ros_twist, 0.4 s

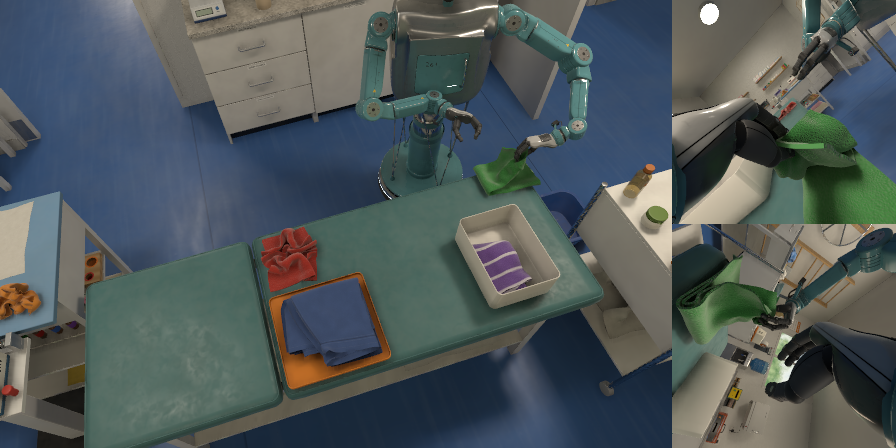R 364 98 886, 98 9 -18, -5 97 22, 40, tips 15 20 124, 21 74 125, 4 74 125. L 425 295 829, 12 -50 -85, -20 83 -52, 0, tips 13 -41 123, 21 -53 125, 3 -56 126. Base. Camera 1637 -316 2253, -54 -6 -84, -1 100 -7

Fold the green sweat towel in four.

right_twist: {linear: {x: 0.000, y: 0.000, z: 0.000}, angular: {x: 0.00, y: 0.00, z: 0.00}}
right_gripper: {position: 0.040}
right_thumb: {thumb_x: 0.000, thumb_y: 0.000, thumb_z: 0.000}
right_index: {index_x: 0.000, index_y: 0.000, index_z: 0.000}
right_middle: {middle_x: 0.000, middle_y: 0.000, middle_z: 0.000}
left_twist: {linear: {x: -0.020, y: 0.052, z: -0.047}, angular: {x: -0.29, y: -0.07, z: 0.00}}
left_gripper: {position: 0.000}
left_thumb: {thumb_x: 0.000, thumb_y: 0.000, thumb_z: 0.000}
left_index: {index_x: 0.000, index_y: 0.000, index_z: 0.000}
left_middle: {middle_x: 0.000, middle_y: 0.000, middle_z: 0.000}
cmd_vel: {linear: {x: 0.000, y: 0.000}, angular: {z: 0.000}}
